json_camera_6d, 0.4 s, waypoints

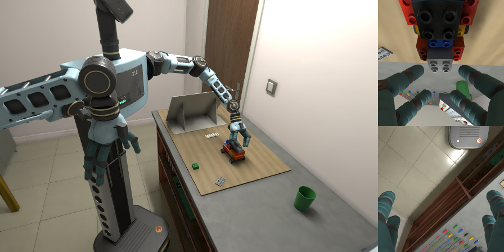R -188 88 536, -4 84 53, 46 -46 76, 112, tips 19 -66 131, 19 66 131, -19 66 131, -19 -66 131. L 290 108 1173, 20 98 -7, 92 -16 35, 42, tips 19 30 130, 19 -29 131, -19 -20 129, -19 20 129. Base. Camera 1702, 4 -85 -53
{"right": {"position": [-0.188, 0.088, 0.536], "rotation": [-0.886, -0.280, 0.370, 0.462, -0.457, 0.760], "gripper": 0.112, "thumb": [0.019, -0.066, 0.131], "index": [0.019, 0.066, 0.131], "middle": [-0.019, 0.066, 0.131], "ring": [-0.019, -0.066, 0.131]}, "left": {"position": [0.290, 0.108, 1.173], "rotation": [-0.332, 0.136, 0.934, 0.922, -0.160, 0.351], "gripper": 0.042, "thumb": [0.019, 0.030, 0.130], "index": [0.019, -0.029, 0.131], "middle": [-0.019, -0.020, 0.129], "ring": [-0.019, 0.020, 0.129]}, "base": [0.000, 0.000, 0.000]}

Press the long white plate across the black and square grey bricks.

{"right": {"position": [-0.188, 0.088, 0.536], "rotation": [-0.886, -0.279, 0.371, 0.462, -0.457, 0.760], "gripper": 0.112, "thumb": [0.019, -0.066, 0.131], "index": [0.019, 0.066, 0.131], "middle": [-0.019, 0.066, 0.131], "ring": [-0.019, -0.066, 0.131]}, "left": {"position": [0.282, 0.087, 1.184], "rotation": [-0.332, 0.136, 0.933, 0.923, -0.158, 0.351], "gripper": 0.040, "thumb": [0.018, 0.028, 0.131], "index": [0.019, -0.028, 0.131], "middle": [-0.019, -0.027, 0.131], "ring": [-0.019, 0.027, 0.131]}, "base": [0.000, 0.000, 0.000]}
